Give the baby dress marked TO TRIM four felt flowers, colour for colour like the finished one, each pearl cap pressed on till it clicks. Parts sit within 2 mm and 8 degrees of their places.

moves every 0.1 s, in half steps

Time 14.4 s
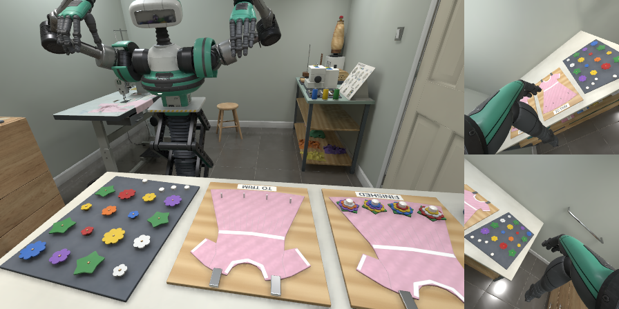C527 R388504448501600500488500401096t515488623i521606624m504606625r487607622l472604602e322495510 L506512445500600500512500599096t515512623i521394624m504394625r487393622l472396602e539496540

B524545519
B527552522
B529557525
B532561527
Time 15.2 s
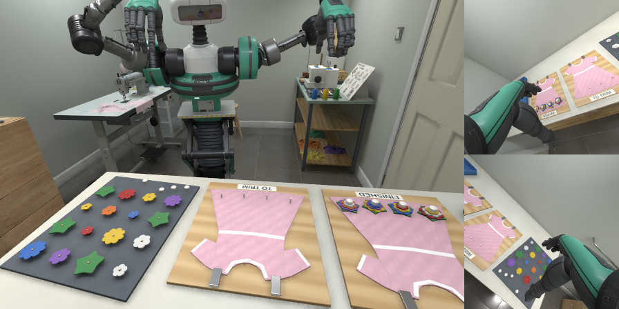C527 R452504416500600500503500400096t515488623i521606624m504606625r487607622l472604602e376495469 L569512430500600500498500600096t515512623i521394624m504394625r487393622l472396602e587496530

B531561527
R497498503 B529557525
L498496504 B527551522
B524545519
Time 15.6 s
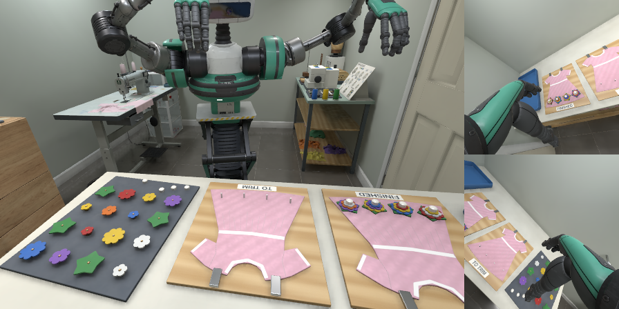C527 R484504405500600500509500400096t515488623i521606624m504606625r487607622l472604602e405495452 L600512427500600500491500600096t515512623i521394624m504394625r487393622l472396602e611496527

B520537516
B516529513
B511520509
B506510505
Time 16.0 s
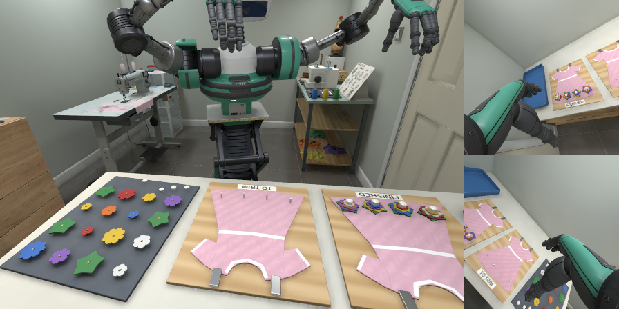C527 R500504400500600501513501401096t515488623i521606624m504606625r487607622l472604602e421495443 L615512426499600500488500599096t515512623i521394624m504394625r487393622l472396602e624496527

hold
hold
hold
hold
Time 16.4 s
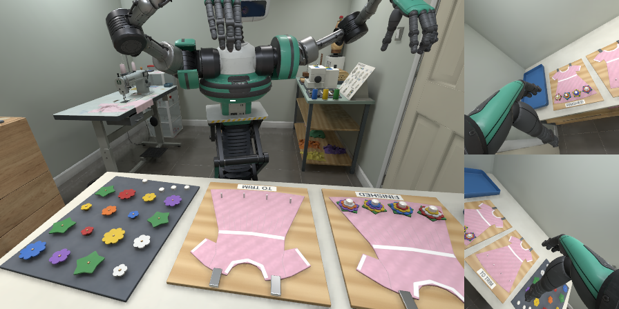C527 R498504400500600500513500401096t515488623i521606624m504606625r487607622l472604602e422495443 L614511426500600500488500599096t515512623i521394624m504394625r487393622l472396602e625496527

hold
hold
hold
hold
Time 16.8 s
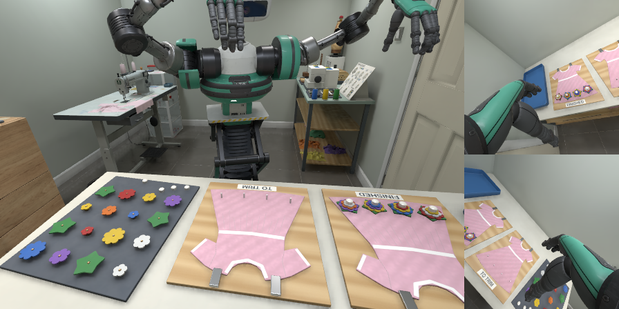C527 R499504400500600500513500401096t515488623i521606624m504606625r487607622l472604602e422495443 L615512426500600500487500599096t515512623i521394624m504394625r487393622l472396602e625496527

hold
hold
hold
Rr500498500
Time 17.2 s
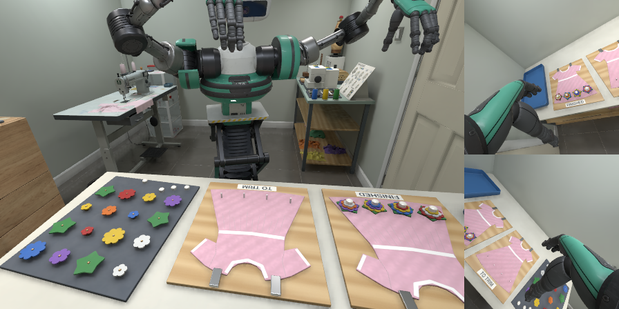C527 R499504400500600500513500401096t515488623i521606624m504606625r487607622l472604602e422495443 L615512426500600500487500599096t515512623i521394624m504394625r487393622l472396602e625496527

Ri501500500m501500500r500475500l501490505
Ri502500500m502500500r501445484l504460505
Rr502440459l507437484
Ri502500500r503460446l506447458
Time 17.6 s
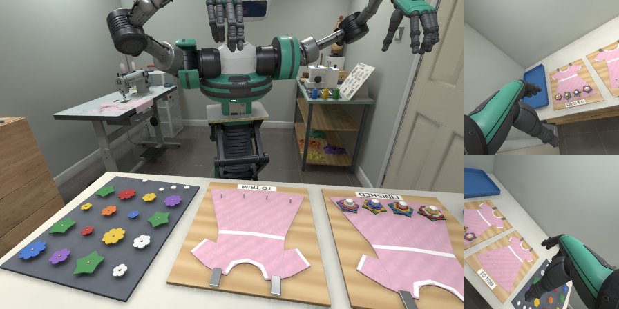C527 R499504400500600500513500401096t515488623i523605624m506606625r489546596l477552600e422495443 L614512426500600500487500599096t515512623i521394624m504394625r487393622l472396602e625496527

Rr501486460l503474456
Rr501498482l501496471
hold
R497504500t500503501i500494501m500497500r500500498l500500495
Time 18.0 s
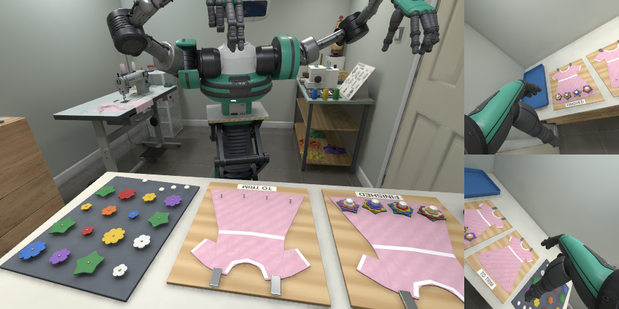C527 R499504400500600500513500401096t515488623i524605624m506606625r490540567l479539562e422495443 L614512426500600500487500599096t515512623i521394624m504394625r487393622l472396602e625496527

R490520495500504500500t500509501i500488501m500491500r500500499
R479540489500510500500t500511501i500486501m500488500
R464568482500516500500t500511500i500488500m500488500
R451588477500520500500t500511500i500496500m500488500
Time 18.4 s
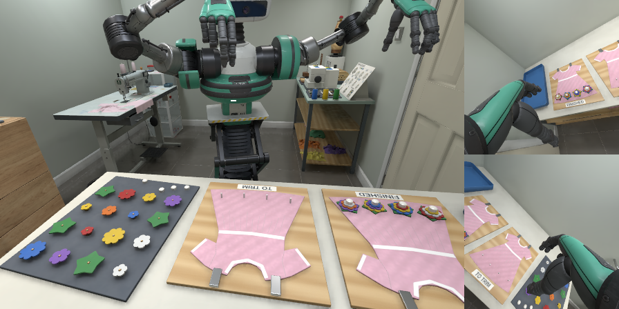C527 R494514398500600500505500400076t515500624i524589626m506593625r490540566l478539560e418499443 L615512426500600500487500599096t515512623i521394624m504394625r487393622l472396602e625496527

R447600476500522500500t500506500i500496500m500495500
R447600476500522500500t500505500m501495500
R447600476499522501500t500505500i500497500m500499500
R447600476499524501500t500502500i500499500m500498500
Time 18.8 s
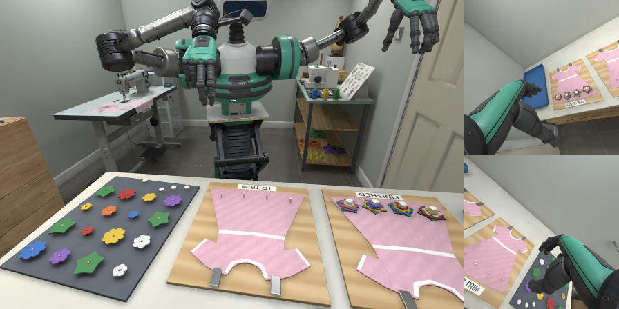C527 R484532393500600500491500400066t515506624i524587626m506588625r490540566l478539560e408508445 L614512426500600500487500599096t515512623i521394624m504394625r487393622l472396602e625496527

R449600474500524500500t500505500i500498500m500498500
R449600474500522500500t500499500i500501500m500499500
R449600474500522500500
R447600476499522501500i500501500
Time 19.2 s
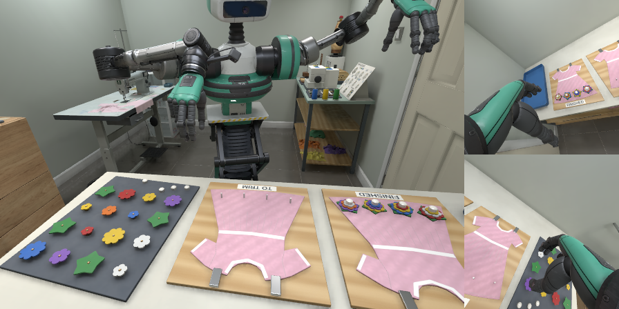C527 R474553388500600500475500403064t515508624i524587626m506586625r490540566l478539560e402517448 L614512426500600500487500599096t515512623i521394624m504394625r487393622l472396602e625496527

R447600476499524501500
R447600476497524500500
R449600474499524499500
R447600473500522500500e493526507
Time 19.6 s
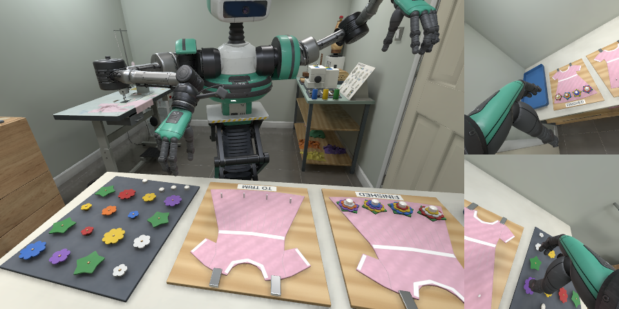C527 R461576383500600499458499409065t515507624i524587626m506586625r490540566l478539560e399524450 L614512426500600500487500599096t515512623i521394624m504394625r487393622l472396602e625496527

R447600476500522500500
R447600476499522501500
R446598474499522501500
R447588473499518501500
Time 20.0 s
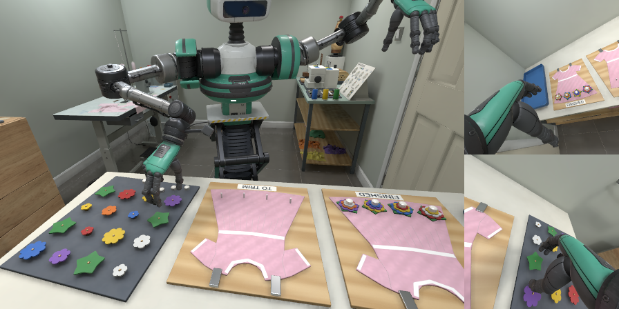C527 R452594378499600499446499416065t515507624i524587626m506586625r490540566l478539560e398530451 L614512426500600500487500599096t515512623i521394624m504394625r487393622l472396602e625496527

R451566477497512500500
R462542483
R478520491
hold
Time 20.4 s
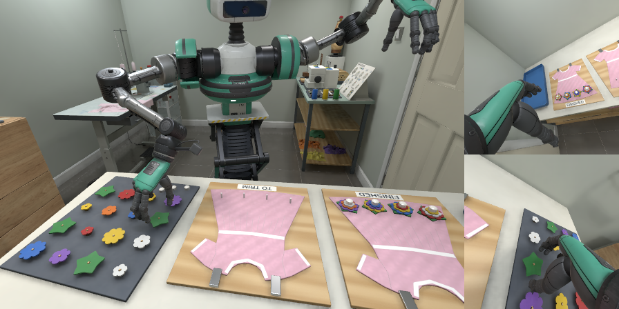C527 R444604375499600498442498419065t515507624i524587626m506586625r490540566l478539560e398533452 L614512426500600500487500599096t515512623i521394624m504394625r487393622l472396602e625496527

hold
hold
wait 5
R502512496
R502524490
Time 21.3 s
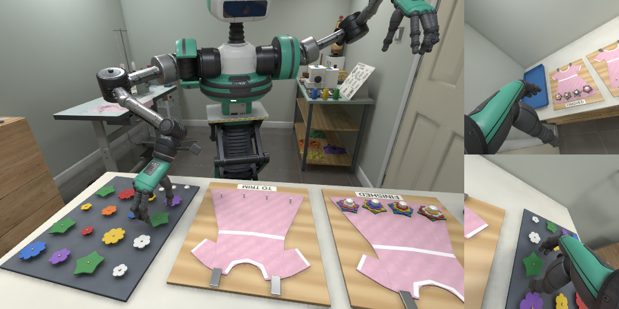C527 R444604375499600498442498419065t515507624i524587626m506586625r490540566l478539560e398534452 L614512426500600500487500599096t515512623i521394624m504394625r487393622l472396602e625496527

R502530493
R502522496
R500512500
R500504500
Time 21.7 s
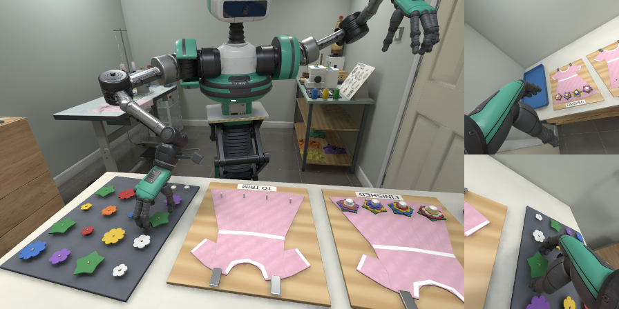C527 R444610373499600498442498419065t515507624i524587626m506586625r490540566l478539560e400536451 L614512426500600500487500599096t515512623i521394624m504394625r487393622l472396602e625496527

hold
Rt500503500i500498500m500497500
Rt500505500i500496500m500495500
Rt500505500i500496500m500495500
Rt500505500i500496500m500495500
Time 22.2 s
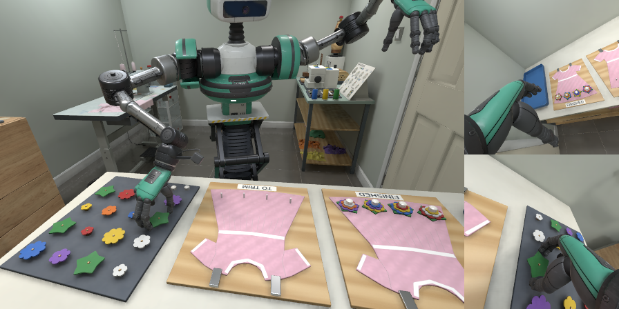C527 R444610373499600498442498419057t515511624i524584626m506582625r490540566l478539560e400536451 L614512426500600500487500599096t515512623i521394624m504394625r487393622l472396602e625496527

Rt500504500i500495500m500495500
Rt500499500i500495500m501500500
Ri500495500
Rt500502500i500499500m500498500
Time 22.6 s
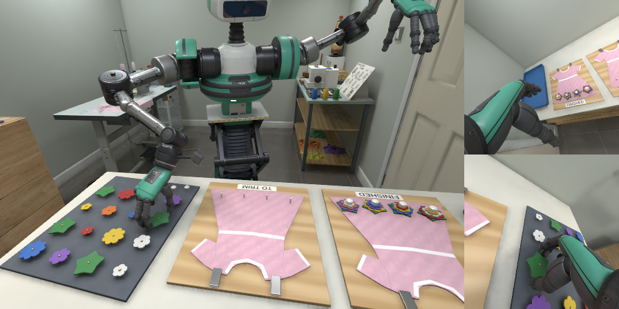C527 R444610373499600498442498419055t515511624i524580626m506581626r490540566l478539560e400536451 L614512426500600500487500599096t515512623i521394624m504394625r487393622l472396602e625496527

Rt500508499i500499499m499495499r500500499l501500499
Rt501513499i499497499m499494499r500500497l501500497
Rt501513499i499495500m500494499
Ri499493500m500493499r500500497
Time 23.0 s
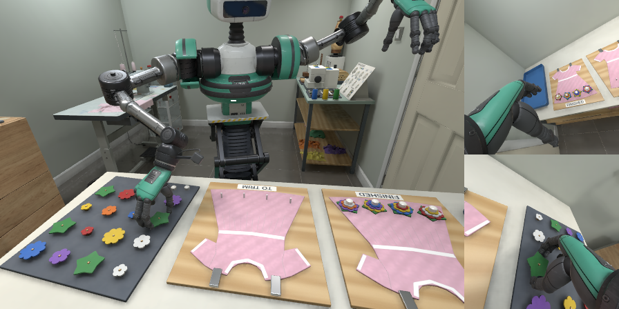C527 R444610373499600498442498419052t515513624i524580625m506580625r490540564l479539557e400536451 L614512426500600500487500599096t515512623i521394624m504394625r487393622l472396602e625496527

Rt500512499r500500497l501501497
hold
Rr500500497
Rr500500497l500500498
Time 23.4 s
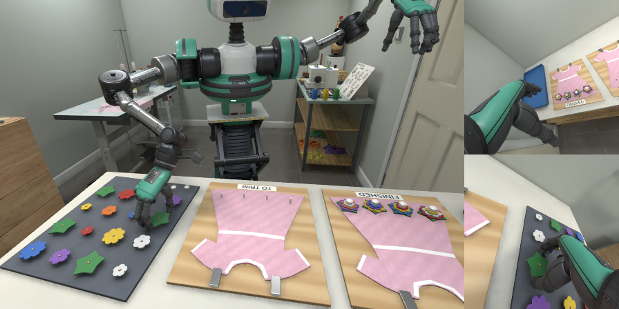C527 R444610373499600498442498419052t515513624i524579626m506580625r490540560l479540554e400536451 L614512426500600500487500599096t515512623i521394624m504394625r487393622l472396602e625496527

R500490500
R500474500r500501497l500500498
R510456510500498500500
R529448525500492500500
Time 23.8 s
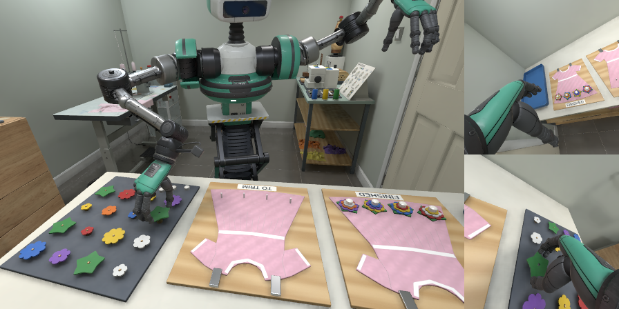C527 R445604374499600498443498418052t515513624i524579626m506580625r490541557l479540552e399534451 L614512426500600500487500599096t515512623i521394624m504394625r487393622l472396602e625496527

R551458543501488499500r499501499l500501499
R569480556503484500500
R577498565501480501500
R580506568500480500500r500502499l500501499
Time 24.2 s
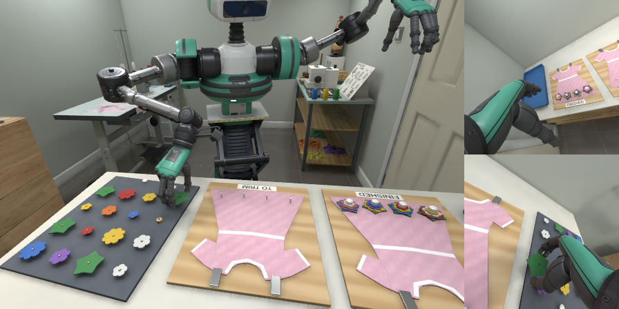C527 R459600386499600498453498412052t515513624i524579626m506580626r490541557l478541551e399533451 L614512426500600500487500599096t515512623i521394624m504394625r487393622l472396602e625496527

R580508568500480500500e520506484
R578508566500480500500e525504480
R569506556501482499500
R552504541501488499500
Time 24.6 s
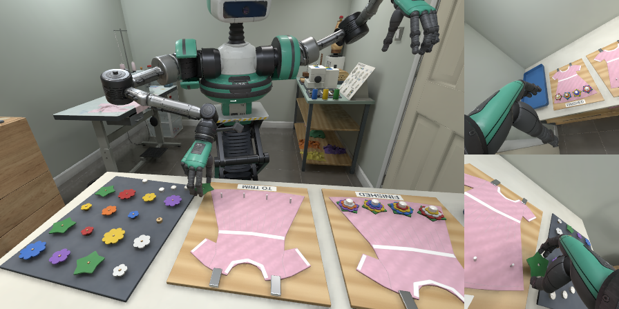C527 R474602398499600498465498407052t515513624i524579626m506580626r490543556l478541551e403534447 L615512426500600500487500599096t515512623i521394624m504394625r487393622l472396602e625496527

R530502527500492500500
R512500513500496500500
hold
hold
hold
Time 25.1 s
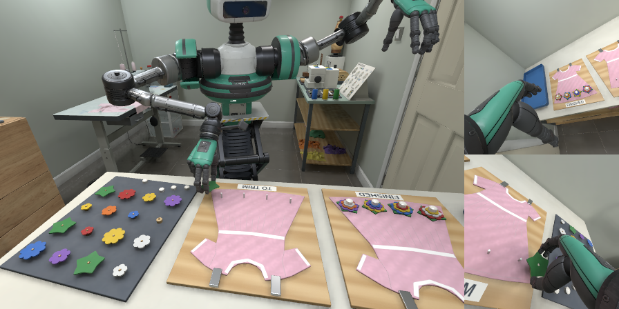C527 R477602400499600498467498406052t515513624i524579626m506580626r490543556l478541551e405535446 L614512426500600500487500599096t515512623i521394624m504394625r487393622l472396602e625496527

hold
R500500500
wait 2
R511504498
R524508494
R536510491
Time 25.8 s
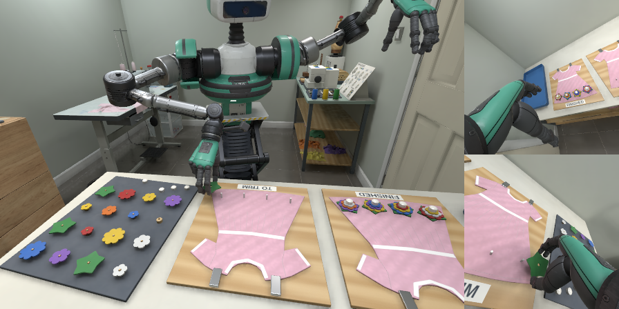C527 R479603399499600498467498406052t515513624i524579626m506580625r490543556l478541551e407536445 L614512426500600500487500599096t515512623i521394624m504394625r487393622l472396602e625496527

R539512491
R537512493
R530510494
R514508495
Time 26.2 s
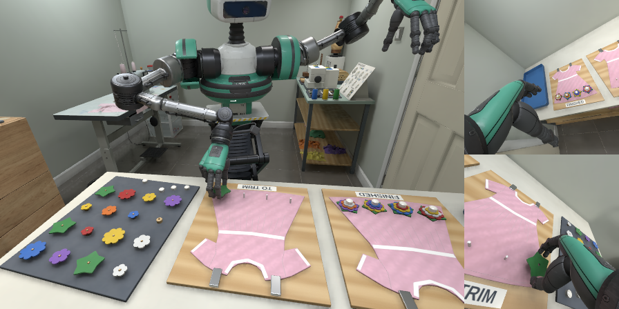C527 R486605398499600498467498406052t515513624i524579626m506580626r490543556l478541551e414538441 L614512426500600500487500599096t515512623i521394624m504394625r487393622l472396602e625496527

R502508496
R494508497
R496506498
R497506500
